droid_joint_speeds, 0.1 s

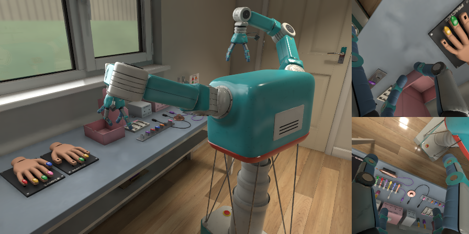R joints 126 68 -68 109 133 -106 -12, 328 -186 372, 0 0 -100, 0 100 0, 126, tips 0 -73 123, 72 0 123, 0 72 123, -72 0 123. L joints 74 118 -69 119 104 -76 -50, 351 512 162, 13 5 -99, -34 94 0, 21, tips 0 17 123, 96 0 108, 0 -17 123, -96 0 109. Torso joints 302. Base. Camera -557 834 560, 76 -53 -37, -57 -82 0

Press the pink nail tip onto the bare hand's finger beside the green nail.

[0.00, 0.01, 0.00, 0.01, 0.00, 0.00, 0.00, 0.00, 0.000, 0.000, 0.000, 0.000, 0.000, 0.000, 0.000, 0.000, 0.000, 0.000, 0.000, 0.000, 0.16, -0.42, 0.39, 0.42, -0.03, -0.35, 0.92, 0.83, 0.000, 0.000, 0.000, 0.000, 0.000, 0.000, 0.000, 0.000, 0.000, 0.000, 0.000, 0.000, 0.000, 0.000, 0.000, 0.00]
